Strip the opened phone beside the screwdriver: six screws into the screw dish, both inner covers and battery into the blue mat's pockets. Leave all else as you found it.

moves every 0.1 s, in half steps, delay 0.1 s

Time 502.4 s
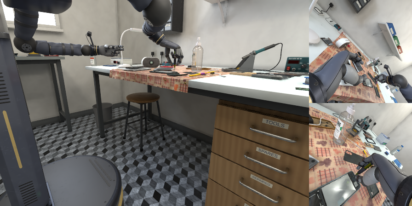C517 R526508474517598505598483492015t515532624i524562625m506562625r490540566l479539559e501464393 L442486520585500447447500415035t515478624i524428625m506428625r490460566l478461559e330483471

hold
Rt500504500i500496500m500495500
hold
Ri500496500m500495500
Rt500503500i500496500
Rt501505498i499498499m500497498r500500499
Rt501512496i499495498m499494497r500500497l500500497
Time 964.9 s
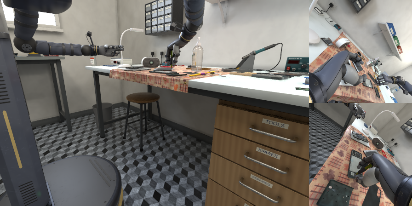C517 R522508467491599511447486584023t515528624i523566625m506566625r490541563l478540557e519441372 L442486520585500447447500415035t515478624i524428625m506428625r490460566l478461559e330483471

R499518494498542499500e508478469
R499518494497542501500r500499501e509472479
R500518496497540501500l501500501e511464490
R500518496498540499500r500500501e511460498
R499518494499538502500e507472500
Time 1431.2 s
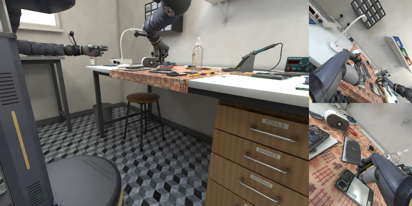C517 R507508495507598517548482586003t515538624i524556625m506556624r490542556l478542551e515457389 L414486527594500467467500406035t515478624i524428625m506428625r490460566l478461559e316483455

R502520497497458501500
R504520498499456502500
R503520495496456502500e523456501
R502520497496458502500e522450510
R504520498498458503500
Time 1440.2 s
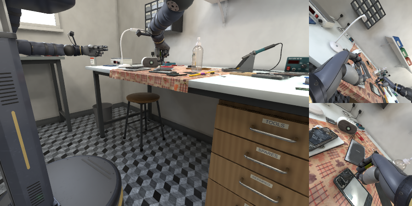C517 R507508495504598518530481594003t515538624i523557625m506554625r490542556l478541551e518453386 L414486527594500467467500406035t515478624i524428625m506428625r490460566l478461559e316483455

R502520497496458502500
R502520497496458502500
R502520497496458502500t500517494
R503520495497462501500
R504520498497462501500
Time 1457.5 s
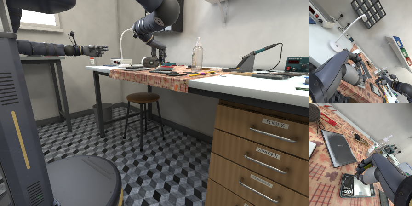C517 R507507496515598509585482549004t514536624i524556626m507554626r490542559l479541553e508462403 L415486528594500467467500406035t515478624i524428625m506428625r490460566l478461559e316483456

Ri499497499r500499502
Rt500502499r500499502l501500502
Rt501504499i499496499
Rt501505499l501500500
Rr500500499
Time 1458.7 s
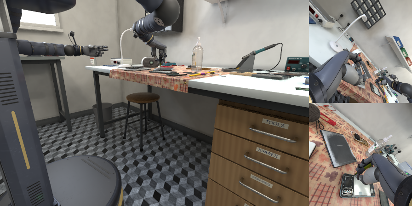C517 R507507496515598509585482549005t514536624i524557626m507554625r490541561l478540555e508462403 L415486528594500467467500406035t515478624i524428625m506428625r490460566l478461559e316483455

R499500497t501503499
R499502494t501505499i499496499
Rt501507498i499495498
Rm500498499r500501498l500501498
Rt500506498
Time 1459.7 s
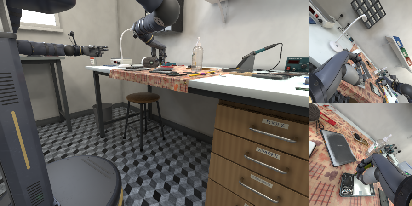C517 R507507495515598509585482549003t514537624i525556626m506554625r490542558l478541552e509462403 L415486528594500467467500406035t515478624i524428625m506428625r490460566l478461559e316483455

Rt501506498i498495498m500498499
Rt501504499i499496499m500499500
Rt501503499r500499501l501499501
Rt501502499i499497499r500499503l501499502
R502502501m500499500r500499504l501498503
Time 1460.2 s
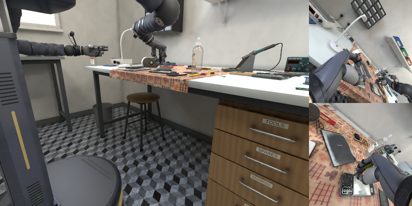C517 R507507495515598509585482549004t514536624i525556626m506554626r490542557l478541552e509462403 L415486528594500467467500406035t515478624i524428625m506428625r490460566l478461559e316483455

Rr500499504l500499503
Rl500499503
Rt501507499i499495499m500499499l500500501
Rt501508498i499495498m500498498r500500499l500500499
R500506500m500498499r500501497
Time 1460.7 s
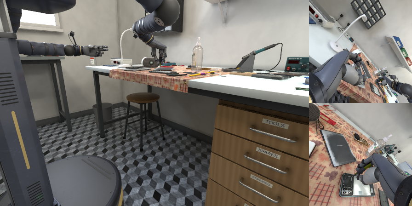C517 R507507495515598509585482549004t514536624i524556626m506554626r490541562l478540556e509462403 L415486528594500467467500406035t515478624i524428625m506428625r490460566l478461559e316483455

Rt501505498i499496498m500499499l500501498
Rt501504499m500499500
Rt501505499l501500500
Rt502509498i498494498m500497499l501500500
Rt502511497i498493498m500496498r499500499l500500499
Rt502509497i498494498r499501498l500501498
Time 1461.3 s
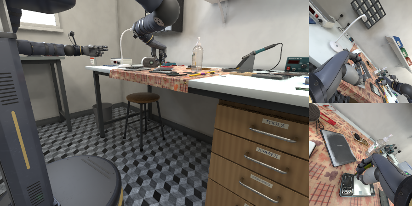C517 R507507495515598509585482549004t514536624i524556626m506554625r490542559l479540554e508462403 L414486528594500467467500406035t515478624i524428625m506428625r490460566l478461559e316483456

Rt501506498i499495498m500498499
Rt501504499i499496499m500499500r500500499
Rr500499501l501500501
Rt501506498i499495498
Rt501505499
Rt501504499i499496499r500500501l500499501
Rt501505499i499496499r500500501l500499501
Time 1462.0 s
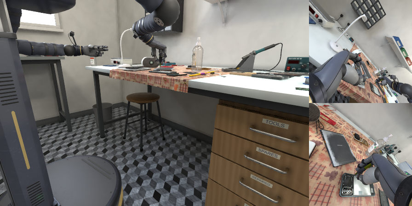C517 R507508495516598509585482549004t513536624i524556625m506554626r490542558l479541553e508462403 L414486528594500467467500406035t515478624i524428625m506428625r490460566l478461559e316483455

hold
R502502501t501504499r500500501
R502500501t501503499i499497499m500499500l501500501
Rr500499502
R502500501t501502499i499498499l501500502
Rm500500499r500499502
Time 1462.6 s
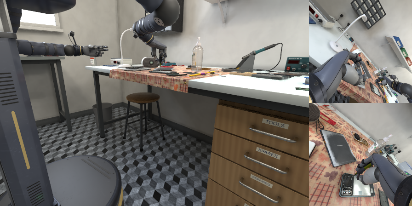C517 R507507495515598509585482549005t514535624i524556626m506554626r490541561l479540555e508462403 L415486528594500467467500406035t515478624i524428625m506428625r490460566l478461559e316483455

R500500500501500498500t501503499r500500502
R500502500t501507499i499496499m500499500r500500501
R500506500t502511497i499494498m500497499r500501499l500500499
Rt502516495i498491497m499494497r500500497l500500498
Rt502512497i498493498m499496498
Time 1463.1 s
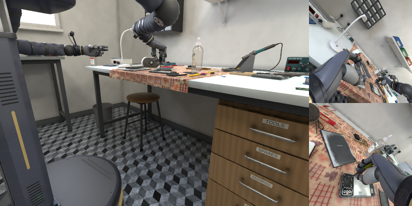C517 R507507495516598510585481549004t514536624i524556626m507554625r490541562l479540556e508462403 L414486528594500467467500406035t515478624i524428625m506428625r490460566l478461559e316483456

Rt502509498i498494498m500497499r500500497l500501498
Rt502507498i499495498m500499499r500501497l500501498
Rt502505499i499496499m501500500
Rt502504499r500501500
Rt501503499i499497499r500500502l501499501
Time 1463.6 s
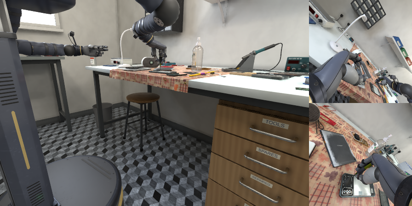C517 R507507495516598510585481549004t514536624i524556626m506554625r490542558l478541553e508462403 L414486528594500467467500406035t515478624i524428625m506428625r490460566l478461559e316483455

Rt501502499r500500503l501499502
Rr500499503l501499503
Ri499498499r500499503
Rt501504499i499497499l500500502
Rt501507499i499496499
Rt502509498i499494498m499498499r500501498l500500499
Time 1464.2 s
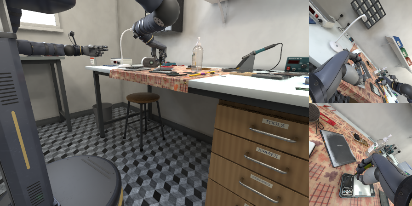C517 R507508495516598510585481549005t514535624i524556626m507553625r490541562l479540556e508462403 L415486528594500467467500406035t515478624i524428625m506428625r490460566l478461559e316483456

Rt502507498i499495498r500500497l500500498
R500502500t501505498i499496498m500499499
R500500500t501504499i499497499m501500500r499500499
R502498501i499496499
R500498500t502508498i498494498m500498499
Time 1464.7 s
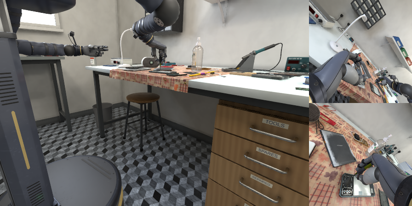C517 R507507495516598510585481549004t514536624i524556626m507554625r490541560l478540554e508462403 L415486528594500467467500406035t515478624i524428625m506428625r490460566l478461559e316483455

Rr500501498l500501499
R500500500t501506498i499495498m499498499
R500502500t501504499i499496499m500499500r500501499
R500506500r500500501
Rl501499501
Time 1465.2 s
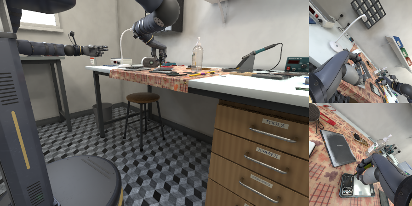C517 R507508495516598510585481549004t514536624i524557626m506554625r490542558l478541553e508462403 L415486528594500467467500406035t515478624i524428625m506428625r490460566l478461559e316483456

Rt501504499
Rt501503499i499497499r500500502
Rl500500501
Rt501502500m499500500r500499502l500500502
Rr500499502
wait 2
Rm501500500r500500501l501500501
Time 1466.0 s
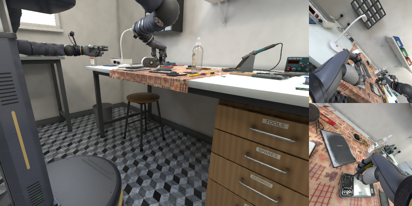C517 R507507495516598510585481549005t514535625i524557626m506554626r490540563l479540557e508462403 L415486528594500467467500406035t515478624i524428625m506428625r490460566l478461559e316483455

hold
Rt501502499
Rr500500501
Ri500498499l500499501
hold
Rt501505499i499496499
R500502500t501507498i499495498m500498499r500500499l500501499
R500500500t501508498r500500497l501501498
R498498499t501506499l501501497
Rr500500497
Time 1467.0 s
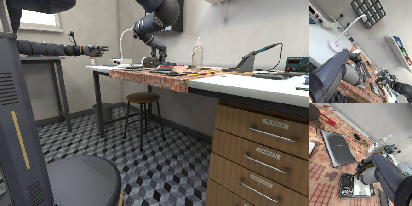C517 R507507495516598510585481549004t514536624i525556626m507554626r490540563l479540557e508462403 L415486528594500467467500406035t515478624i524428625m506428625r490460566l478461559e316483455

Rr500501498l500500498
Rt501504498i499496499
R500502500t501503499m500499500
R500506500i499497499r500500501l500500501
R498506499t501504499
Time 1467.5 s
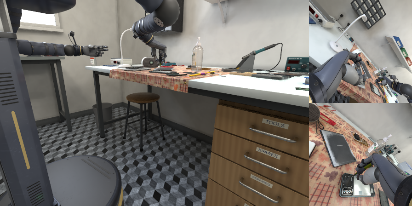C517 R507507495516598510585481549005t514535624i525556626m507554626r490541560l479540554e508462403 L415486528594500467467500406035t515478624i524428625m506428625r490460566l478461559e316483456

Rt501504499r500500502
Rl501500501
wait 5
R501502498
R501498498
hold
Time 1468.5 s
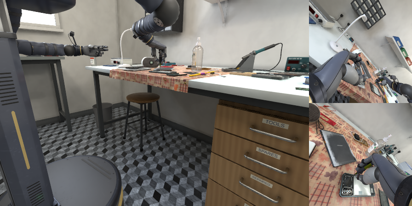C517 R507507495516598510585481549005t514536624i525557626m507554626r490541562l479540556e508462403 L415486528594500467467500406035t515478624i524428625m506428625r490460566l478461559e316483455

hold
hold
hold
R500502500
R500506500
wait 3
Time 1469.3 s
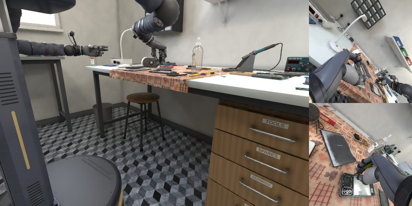C517 R507508495516598510585481549005t514535624i525556626m507554626r490541562l479540556e508462402 L414486528594500467467500406035t515478624i524428625m506428625r490460566l478461559e316483456

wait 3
R501514498
R502522497
R500522496497500501500
Ri499497499
Rm499499499
Rt502505499r500500499
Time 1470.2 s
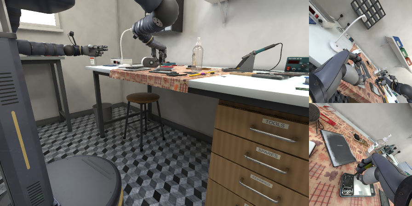C517 R507508495517598510585480549005t514535624i525556626m507554626r490541562l479540556e508463402 L414486527594500467467500406035t515478624i524428625m506428625r490460566l478461559e316483455

Ri499496499l500500499
Rt502507498i499495499m500498499r500500498
Rt502509498m500497499r500501497l500500498
Rt502508498m500498499
Rt501506498l500501498
Rt501505499i499496499m500499500l500501499
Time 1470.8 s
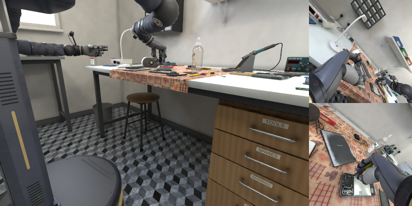C517 R507508495517598510585480549004t514536624i525556626m506553625r490542559l479540554e508463402 L414486527594500467467500406035t515478624i524428625m506428625r490460566l478461559e316483455

Rt501504499i499497499m501500500r499500501l500500501
Rt501503499r499499502
Rt501503499r500499503l501499502
Ri499498499l501499502
Rt501502500r500500502
Rr500500502l500500502
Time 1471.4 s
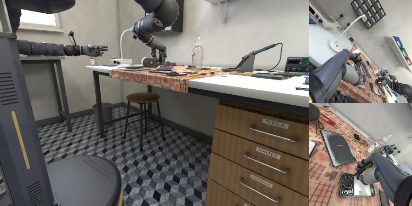C517 R507508495517598510585480549005t514535624i525556626m507554625r490541561l479540556e508463402 L414486527594500467467500406035t515478624i524428625m506428625r490460566l478461559e316483456

R500520496497496501500t501504499i499497499l500500501
R502520494497490501500
R503520495496484502500t501503499e514490483
R503520495496480502500
R503520495497476501500t501503499
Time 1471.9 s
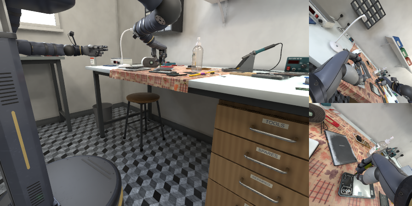C517 R507508495516598512580480557005t514535624i524556626m507554625r490541563l479539557e510461400 L414486527594500467467500406035t515478624i524428625m506428625r490460566l478461559e316483456

R503520495497472501500t501505499r500500499
R502520494497468501500t501506499i499496499m499499500l500500499
R503520495497466501500t501507498r500500498l500501498
R503520495496462502500t501506498r500500498
R503520495496460502500t500504499
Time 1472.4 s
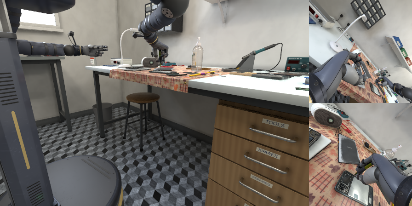C517 R507508495512598516560480577004t514536624i524556626m506554626r490541561l478540556e514457393 L414486527594500467467500406035t515478624i524428625m506428625r490460566l478461559e316483455

R504520493497458501500i499497499e522470474
R505520496499458502500t500503500m501500500r500500501l501500501
R505520496499460502500t500502499
R503520495497460501500r500500502l501499502
R503520495494458501500
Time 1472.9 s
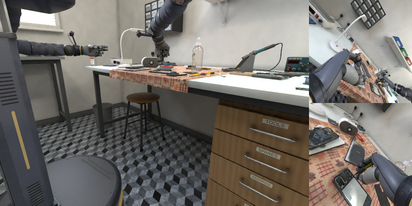C517 R507508495506598519526480594005t514535625i524556626m507554626r490541562l479540556e520449387 L414486527594500467467500406035t515478624i524428625m506428625r490460566l478461559e316483455

R503522495496458502500r500499502
R503522495497458501500t501505499i499496499m499499499r500500501
R503522495497460501500t501507499m499498499r500500499l500500499
R503520495496468502500t502508498i499495498r500500497l500501498e514440538
R505520496496474502500t502507498e509448534
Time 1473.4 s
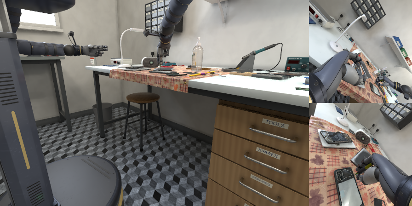C517 R507508495498598520489480597004t513536624i524556626m506554626r490541563l479539557e525436390 L414486527594500467467500406035t515478624i524428625m506428625r490460566l478461559e316483455

R505520496497476501500t502505498i499496498r500501498l500501498e502478523
R505520496497474498500t501504499i499497499m500499499l500500499e494520501
R504520498496468500500e487556491
R502520497497464501500t500508498i499494498m500498499
R502520497499462502500t501510497m500497499r499500498l500501499
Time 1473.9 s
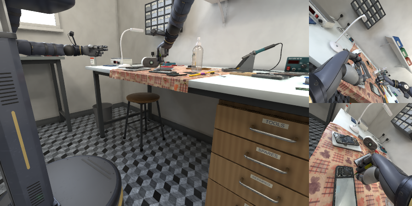C517 R508508495493598518464481591005t514535624i524557626m506554625r490542560l479540554e526433393 L414486527594500467467500406035t515478624i524428625m506428625r490460566l478461559e316483455

R502520497497462501500t501509497l500501498
R501520498497466501500t501507498m500498499r500501497
R501520498498472499500i498495498r500501498
R501520498498476499500t501506498r500501499
R501520498497478501500m500499500
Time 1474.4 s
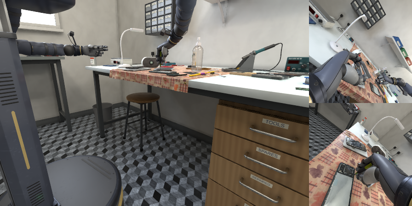C517 R508508495489598515438481576004t514536624i524556626m506553625r490542557l478541552e522441397 L414486527594500467467500406035t515478624i524428625m506428625r490460566l478461559e316483456

R501520498497482501500t501507498r500500501
R501520498498488499500t501509497i499493498m500498499
Rt501510497r500500499l500500499
hold
Rt501508498i498494498l500501499
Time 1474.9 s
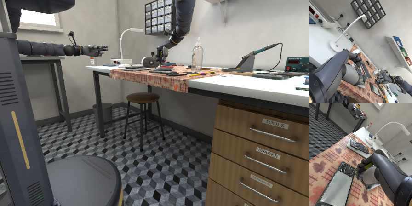C517 R508508495487598514430481569003t514536624i525556626m506553625r490542557l478541552e521442401 L414486527594500467467500406035t515478624i524428625m506428625r490460566l478461559e316483456

Ri498495498
Rt501507498
Rt501506498m500499500l501500500
Ri499495499r500500501l501499501
Rt500503499i499497499
Rt500501500i500499500m500500499r500500499l499500500
Rt500499500i500501500m500501500r500500499l499501499
